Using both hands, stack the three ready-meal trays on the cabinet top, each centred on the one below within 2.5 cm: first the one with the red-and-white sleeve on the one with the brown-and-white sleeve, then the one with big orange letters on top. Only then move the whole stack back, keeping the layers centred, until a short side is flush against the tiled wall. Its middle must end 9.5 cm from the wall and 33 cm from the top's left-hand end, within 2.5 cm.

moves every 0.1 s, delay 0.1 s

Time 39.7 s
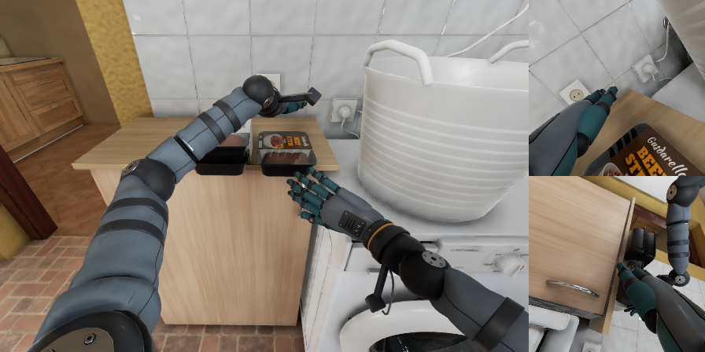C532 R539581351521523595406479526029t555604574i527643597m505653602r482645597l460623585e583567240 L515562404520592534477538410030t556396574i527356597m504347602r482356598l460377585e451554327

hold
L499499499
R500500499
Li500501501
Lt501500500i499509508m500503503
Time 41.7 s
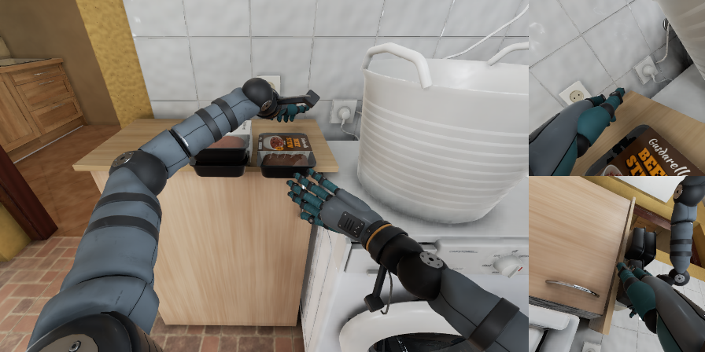C532 R539582351521523595406479526029t555604574i527643597m505653602r482645597l460623585e582568240 L515563405520592534476538411000t565404580i524420604m505416611r487421606l468432591e449549326

hold
hold
hold
R501499500 L500506498498500500500
R501499501 L500514497495499500500
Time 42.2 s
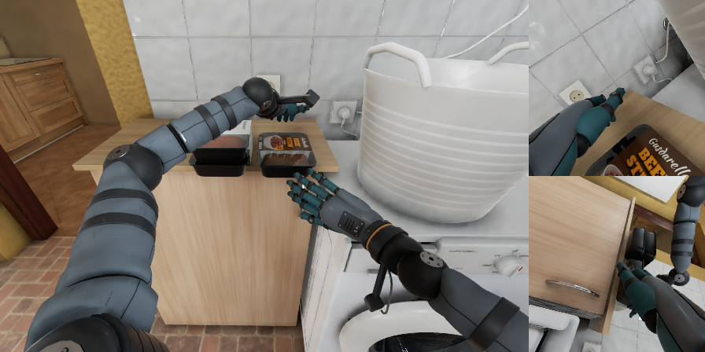C532 R539582351521523595406479526029t555604574i527643597m505653602r482645597l460623585e582568241 L515564405520592533477537410000t565404580i524420604m505416611r487421606l468432591e448547326

R500499501 L500520497492499500500
L500523497491500500500
L500520497493500500500e506500502
L499514496495500500500
R500499502 L499505493
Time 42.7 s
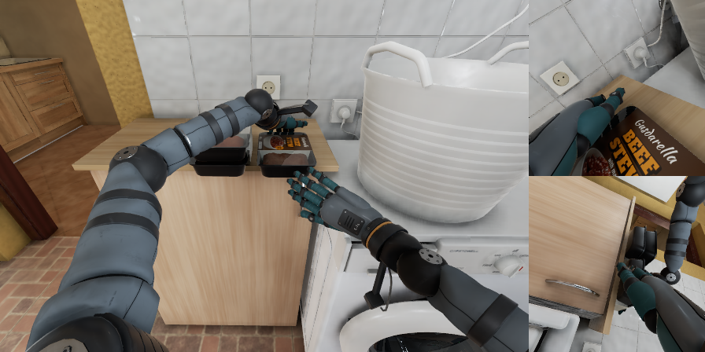C532 R539581352521523595406479526029t555604574i527643597m505653602r482645597l460623585e582567241 L515575403520596520477525406000t565404580i524420604m505416611r487421606l468432591e450548326

R500499506 L499501490
R500499508 L500499489
R500499507 L500499489
R500499505 L500499491
R500498504 L500498492
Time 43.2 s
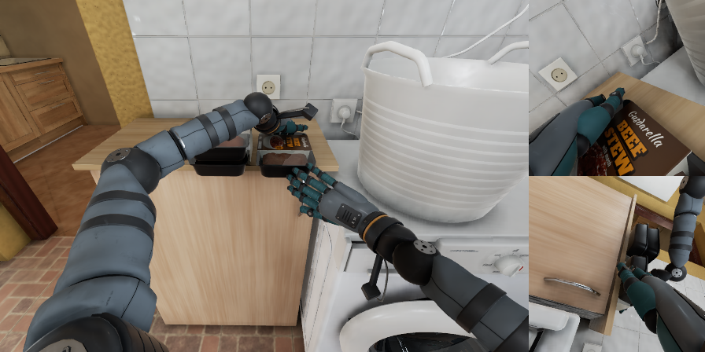C532 R539581356520523595405479525029t555604574i527643597m505653602r483647595l460623585e580567243 L515575399520596520477524406000t565404580i524418605m505416611r487421606l468430592e447549325

R501491503m500501500 L501491494i499502500
R501482501m499501500 L502481495500500500500
R502471500m499500501r497497504 L503469495l501504498
R502463500499502501500m498498502r496496505 L502461495i500503500
R502458501r496495506 L502456496i500503500l501505498
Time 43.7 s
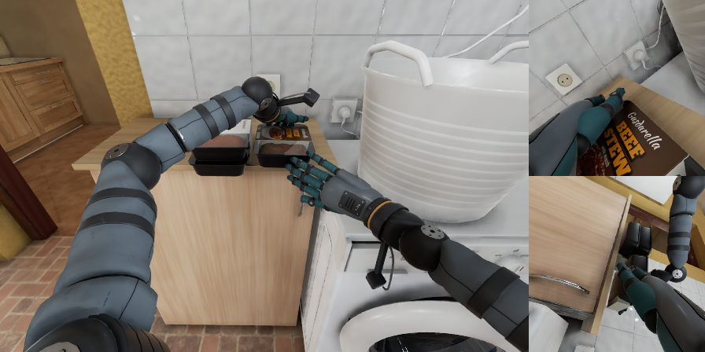C532 R539572356518522596405480523030t555604574i527643597m506655600r485649593l460623585e580561244 L515567398520596519478523405000t565404580i522418605m505416611r487421606l468429592e448547325

R499458501m498498503r495494507 L499456496i501503499
R486467501r496494507 L487466496i501504499
R472479501m499498502r496494508 L474477497l501505498
R463490502m499499501r496493508 L463487498
R459497503 L459493497
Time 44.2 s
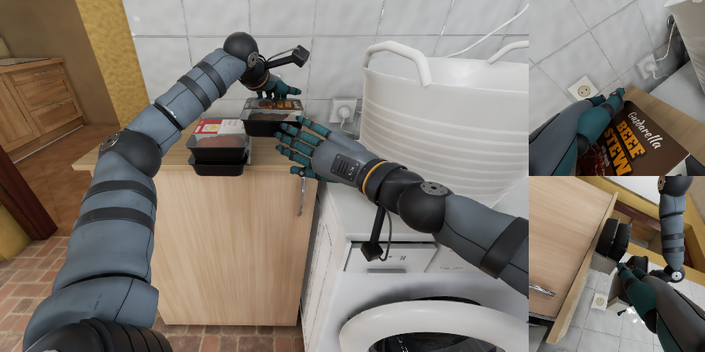C532 R530555356517521596405479521029t555604574i527643597m504654602r483647595l460623585e577544246 L506550399520596519477523405000t565404580i523419605m505416611r487421606l468430591e449541325

R459499503m499499501r497492508 L459497497i500503499
R460500502 L460497496e478503492
R462500502m500499500 L462496496i500503498l501505498
R466500502m500499500r497492508 L466496496
R476500503 L474497497
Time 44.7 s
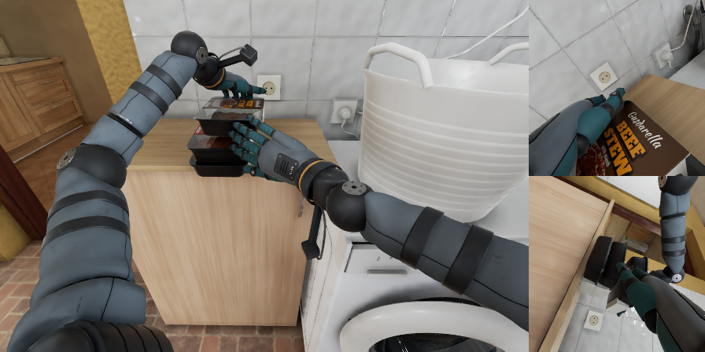C532 R505555357516521596404479521029t555604574i527643597m504652602r482646596l460623585e564543255 L482550399521596519477523405000t565404580i523419605m505416611r487421606l468431591e436545319

R485500503m500499501 L483497496i500503499
R495500502m500498502r497492508 L493496495
L499496495
R504500502m501499502r497492509 Ll501505499
hold
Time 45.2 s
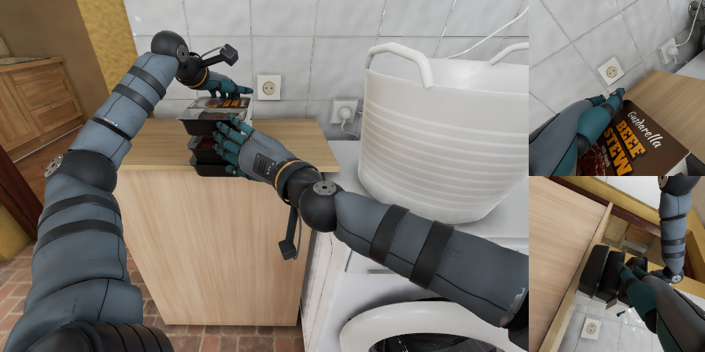C532 R500555357516521597404479520028t555604574i527643597m504651603r482645597l460623585e561543256 L477550399520596518477523405000t565404580i523419604m505416611r487421606l468431591e434546318

L501497496
R503501503m501501499 L501498496
R503506503m500502498r498492508 L502502496i500504500
R503511502 L502507495
R503512502r498492507 L502509495l501504498
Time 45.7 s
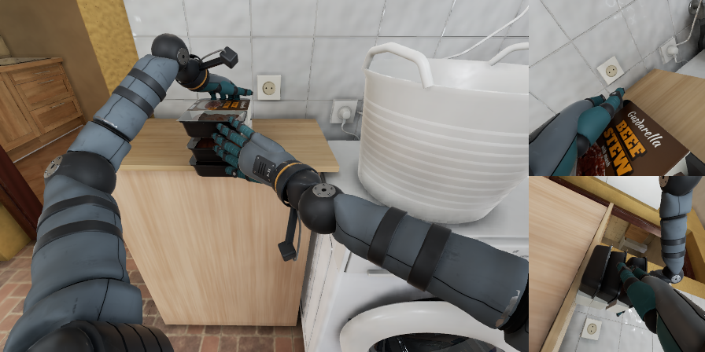C532 R500557357516521597404479520029t555604574i527643597m505653603r482645598l460623585e561544256 L477552400520596518477523405000t565404580i523419605m505416611r487421606l468432591e434547318

R504510502r498493507 L502507496
R504507499 L502503499
R504503495 L501500504i500503499
R503501491 L501500509
R502500486e504498498 L501497511
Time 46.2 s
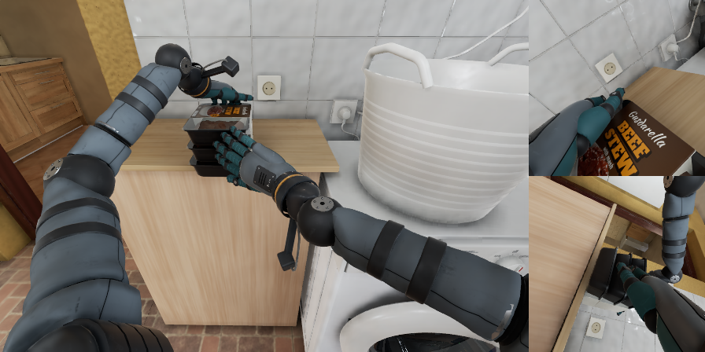C532 R501561355519522596405479523029t555604574i527643597m504654602r480639604l460623585e562547256 L477555402520596519477523406000t565404580i523423604m505416611r487421606l469435590e434547319

R503500482r501503497e509504496 L500488506i500498500l499497501
R508501480r502506494e514504493 L500477499501500501500i500497501
R518503477r502506494e520504489 L500469490502503503500l499496501
R527506476 L499468483504506505500l500498501
R535510479 L498480474506510507500
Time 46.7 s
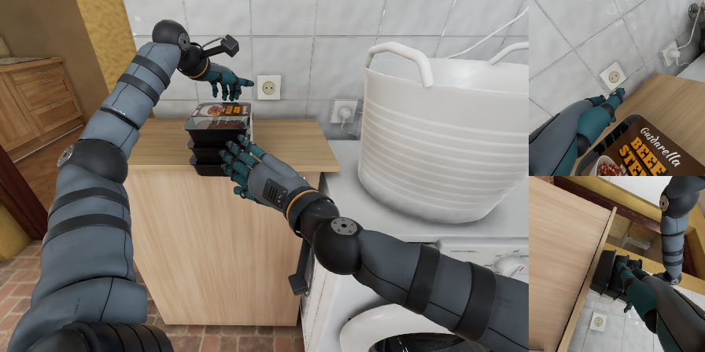C532 R509562344520523595405479525029t555604574i527643597m504654602r482644598l460623585e574549250 L477543401517596521472525407000t565404580i523420605m505416611r487421606l468432591e438542320

R539512483r500501499 L498492468508513509500
R541513484 L497498467508513510500
R540512484500501500500 L497498466508513510500
R538511485 L497498465508514509500
R533510487 L497498465508514509500
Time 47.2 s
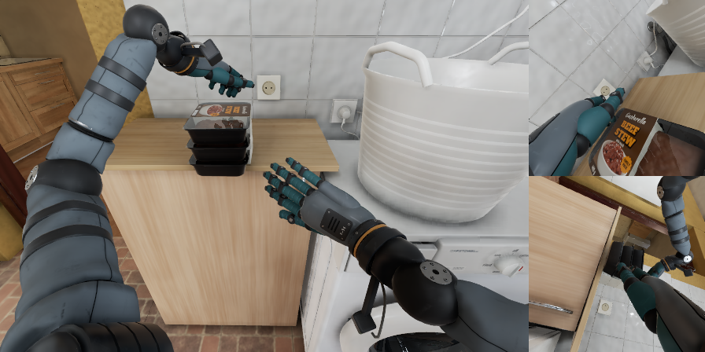C532 R530569336520523595406479525029t555604574i527643597m504653602r482645597l460623585e589557235 L475540384506594534445532423000t565404580i523420605m505416611r487421606l469431591e427549315

R524507491 L497498466507513510500
R515504494 L497499466507513510500
R507502496 L497499466507514510500
L497498466507514510500
L497498466508514510500
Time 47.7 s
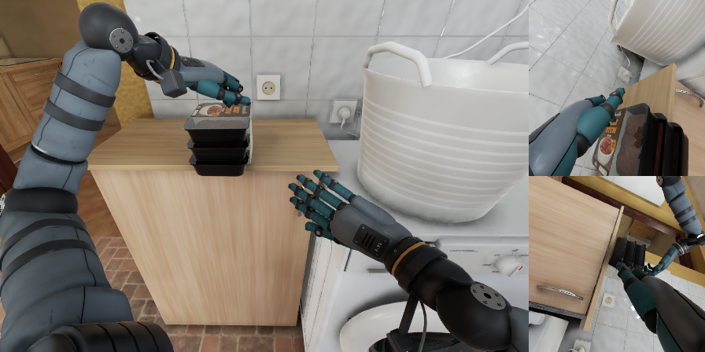C532 R538571333520523595406479525029t555604574i527643597m504653602r482645597l460623585e592559229 L473539366499588547422529445000t565404580i523420605m505416611r487421606l469431591e421554309

L497499466508514510500
L497502468507513510500
L498507471507513509500e495512492
L499516477507514509500
L500525483508514510500
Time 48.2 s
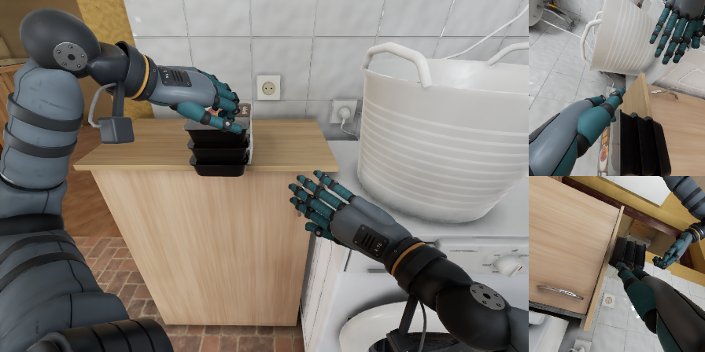C532 R538572333521523595406479525029t555604574i527643597m504653602r482645597l460623585e592559230 L472543351498579561406519472000t565404580i523420605m505416611r487421606l469431591e416562304

L501535488508513510500
L501541492507513510500
L501542494507513509500e491527473
R501499499 L501539495507512508500e494525474
L501529496505509506500e497518481
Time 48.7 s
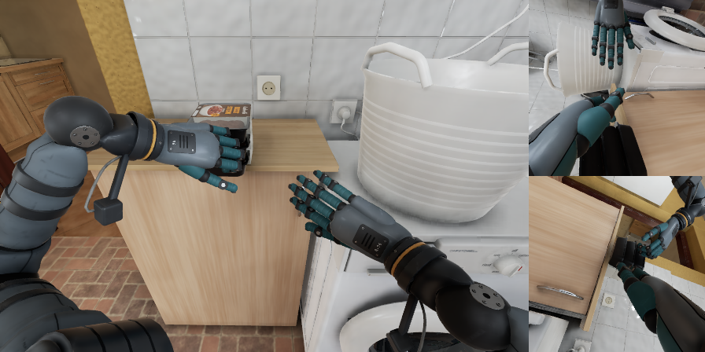C532 R538572333521523595406479525029t555604574i527643597m504653602r482645597l460623585e592559230 L472562348500570572400505495000t565404580i523420605m505416611r487421606l469431591e411573292

L501519497503506504500
L500509498
hold
L500499499500500500500
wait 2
L500499498
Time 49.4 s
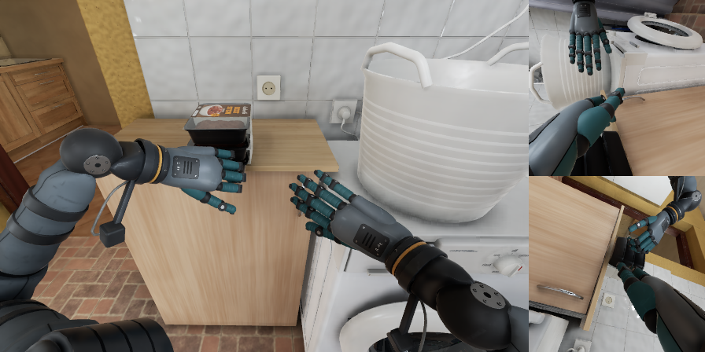C532 R538572333521523595406479525029t555604574i527643597m504653602r482645597l460623585e592559230 L473569348502567574400499503000t565404580i523420605m505416611r487421606l469431591e410579286

L500499499
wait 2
L500499499
Lt503503502i500499503m500501500
Lt512525516i498493512m500512497r500506498l500501500
Lt504556535i495483518m500527486r500518492l501509497
Lt475583542i494480515m501534475r502531478l506522489
Lt446584529i494484506m501528469r503531468l508526476
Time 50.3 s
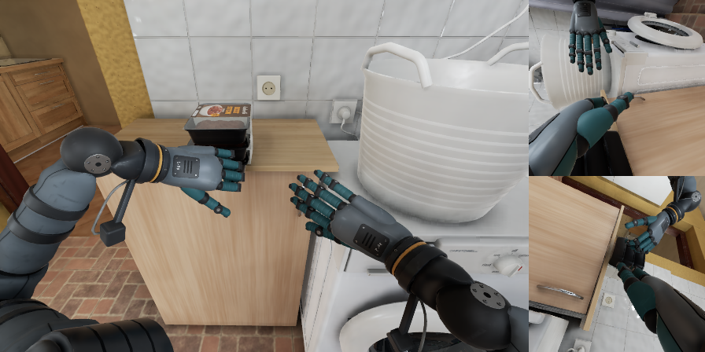C532 R538572333521523595406479525029t555604574i527643597m504653602r482645597l460623585e592559230 L473569348502567574400499503000t575426595i521411618m505428607r487428603l469433591e410578286

Lr503520472l507521473
Lt470530499i498497500l506510482
Lt490512497m500502495r500501494l505501493
Lt493505498r500501495l502500496
Lt494502499
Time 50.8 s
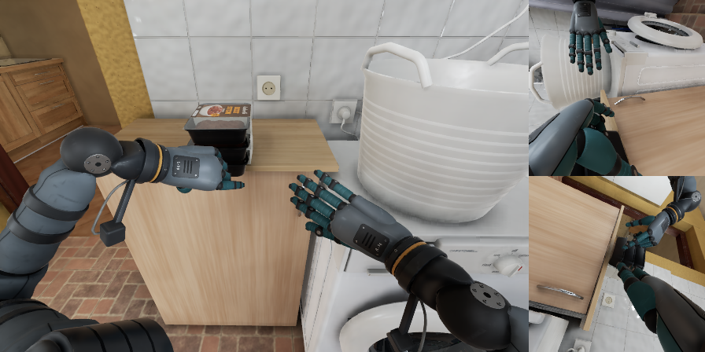C532 R538572333521523595406479525029t555604574i527643597m504653602r482645597l460623585e592559230 L473569348502567574400499503071t521511624i515394624m506456575r490459569l478461563e410578286

hold
hold
hold
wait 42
L501499504t500491502i500509502
L502499510t500486502i500515502
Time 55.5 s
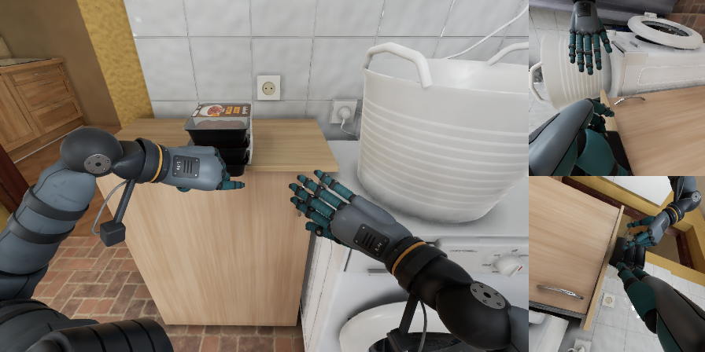C532 R538572333521523595406479525029t555604574i527643597m504653602r482645597l460623585e592559230 L473569348502567574400500503072t515512623i515395624m506457574r490460566l479461560e410578286

L502500513t500491502i500509502
L502500513t500481502i500518502m500500498r500500498l500500498
L502499512t500499500i500502500m501500500r500500501l501500500
L501499511t500500499i500500499r500500501
L501499509t500504498i500495498m500500501l500500501
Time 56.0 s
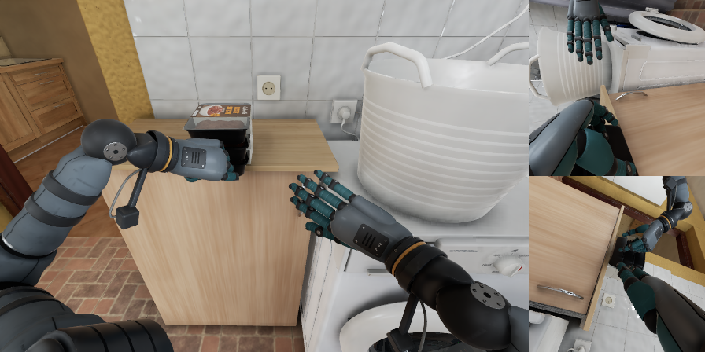C532 R538572333521523595406479525029t555604574i527643597m504653602r482645597l460623585e592559230 L474569356502567574400499503045t515495626i515413627m506457574r490460565l479461559e410575290

L501499509501499500500t500500499i500499499
L503499513501496500500t500495500i500506500
L506499517500494500500t499498500i500501500
R500500499 L507499522500491500500t498498500i499501500
L508499524501489500500
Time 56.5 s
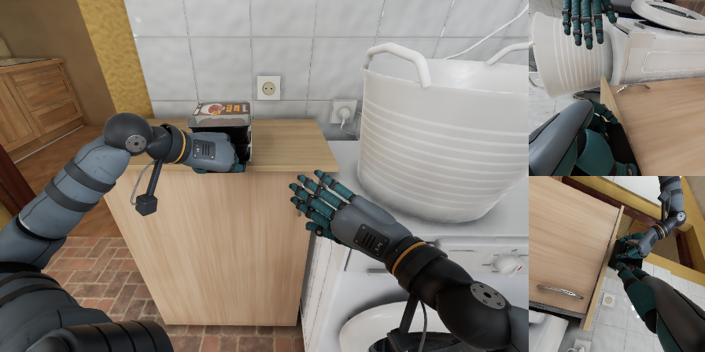C532 R538572334521523595406479525029t555604574i527643597m504653602r482645597l460623585e592559230 L476569366495567574400499494047t516496624i516411625m506457574r490460566l478461560e412569296

L507499526501488500500i499499500
L506499527501488500500t498500500i499499500
L501499530501489500500
L496499533500491500500
L490499534t498501500
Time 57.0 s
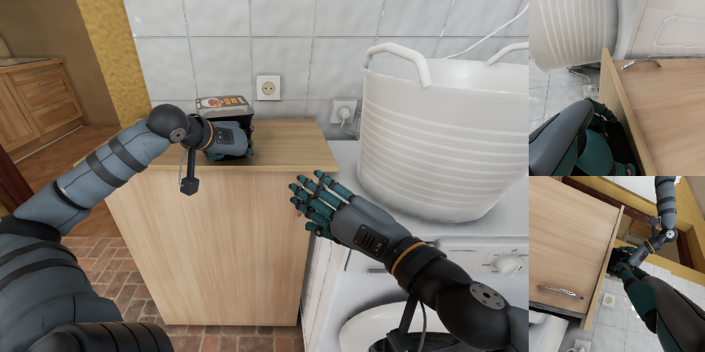C532 R538572333521523595406479525029t555604574i527643597m504653602r482645597l460623585e592559230 L477569380480567572403499474047t515495624i516409625m506457574r490460566l478461560e416562304

L486499532
L482499531501502500500
L480499530501505500500i499501500
L479499528501509500500i499502500
L479499526501512500500
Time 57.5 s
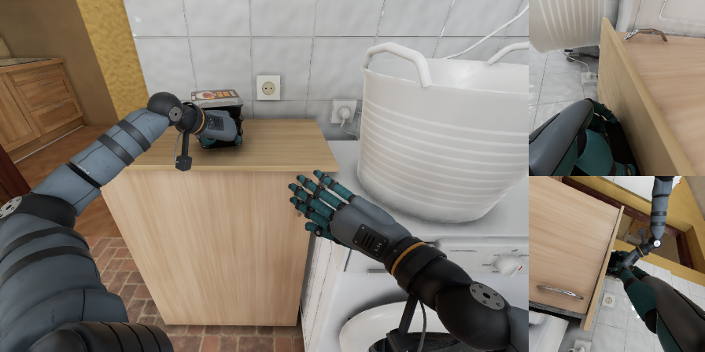C532 R538572333521523595406479525029t555604574i527643597m504653602r482645597l460623585e592559230 L467569400484567572402499480048t515496625i515410625m506457574r490460566l478461560e421557309

L480499524501512500500
L483499523501511500500
L487499521501509500500
L489499518501507500500
L492499515500504501500e525484515
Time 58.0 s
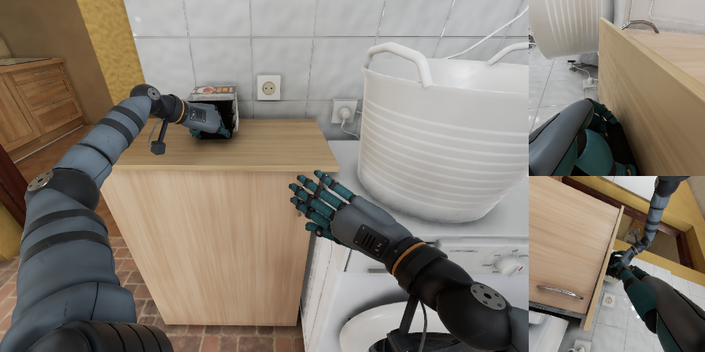C532 R538572333521523595406479525029t555604574i527643597m504653602r482645597l460623585e592559229 L460569413499567574400500499047t515496625i515411625m506457574r490460566l478461560e430551317

L495498512501502501500t499500499e523485513
L497497509
L499498506
Lt498500500
hold
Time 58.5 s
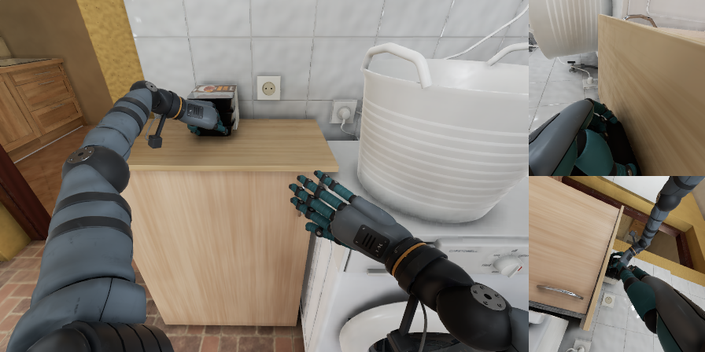C532 R538572333521523595406479525029t555604574i527643597m504653602r482645597l460623585e592559230 L458569418501567574400499502047t517496624i516410625m506457574r490460566l478461560e438546322

L500500501t496500500
Lt495501500
hold
L500500499t494501500i497501500
L500499492
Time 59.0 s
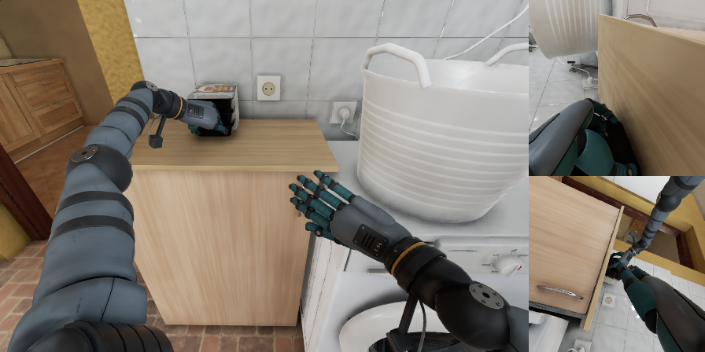C532 R538572334521523595406479525029t555604574i527643597m504653602r482645597l460623585e592559230 L458569418500567574400499502047t517496624i516411625m506457574r490460566l478461560e439546322

L500497481t493500500i497500500
L497494468t496500500i499500500
L491491461t502500500i501499500
L477488466t504500500
L463487474i502500500
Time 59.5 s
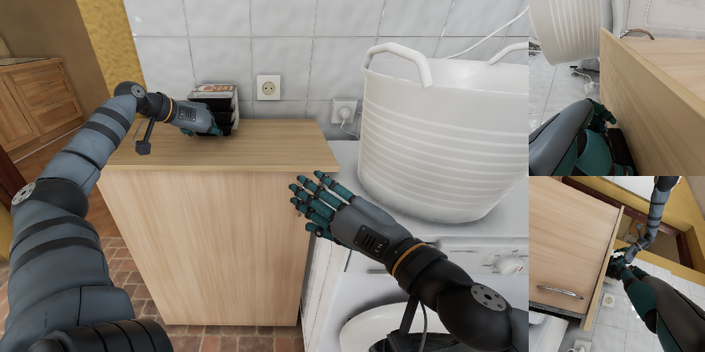C532 R538572333521523595406479525029t555604574i527643597m504653602r482645597l460623585e593559229 L455566405500566575400499501048t512496624i514411625m506457574r490460566l478461560e424554312

L456488480i501500500
L453487482
L455487483
L458487484
L468490488
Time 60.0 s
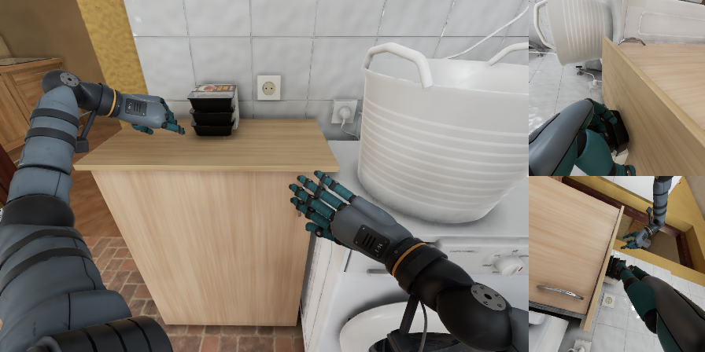C532 R538572333520523595406479525029t555604574i527643597m504653602r482645597l460623585e593559229 L431559395500566575400499501048t515497624i515411625m506457574r490460566l478461560e420558308

L480494491
L490497495
L497498497
hold
hold
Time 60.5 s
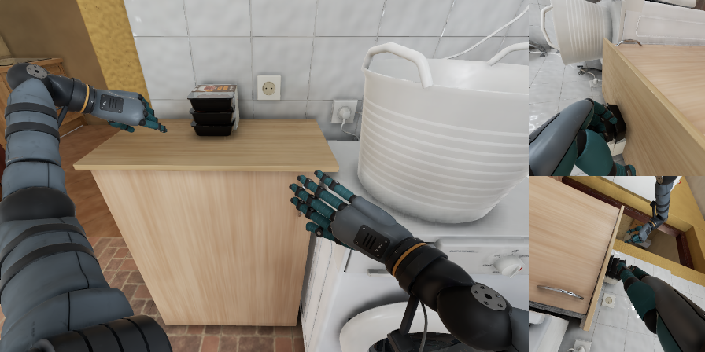C532 R538572333521523595406479525029t555604574i527643597m504653602r482645597l460623585e593559229 L423557392500566575400499501048t515497624i515411625m506457574r490460566l478461560e421555309

hold
hold
hold
hold
hold
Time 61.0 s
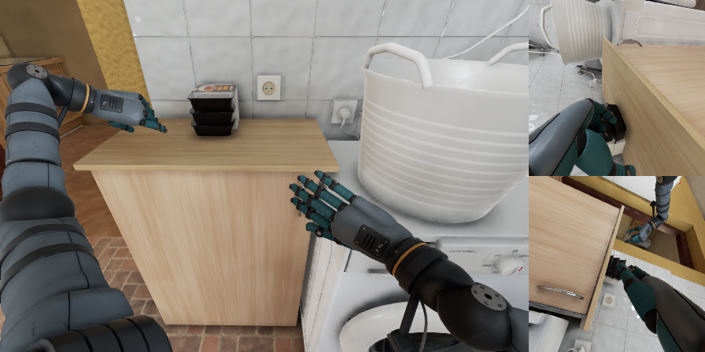C532 R538572333521523595406479525029t555604574i527643597m504653602r482645597l460623585e593559229 L423557392500567575400499501048t515497624i515411625m506457574r490460566l478461560e421556309

hold
hold
hold
hold
hold
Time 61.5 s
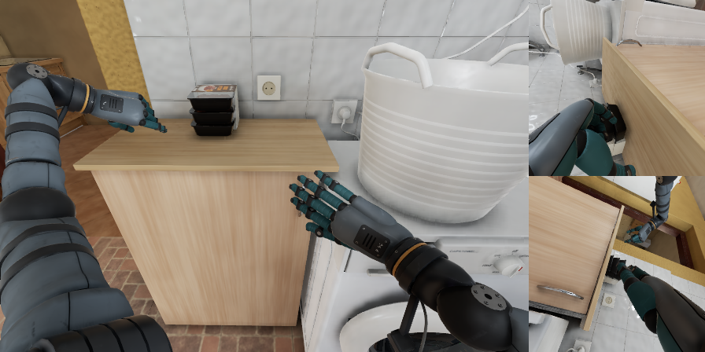C532 R538572333521523595406479525029t555604574i527643597m504653602r482645597l460623585e593559229 L423557392500567575400499501048t515497624i515411625m506457574r490460566l478461560e421556309

done
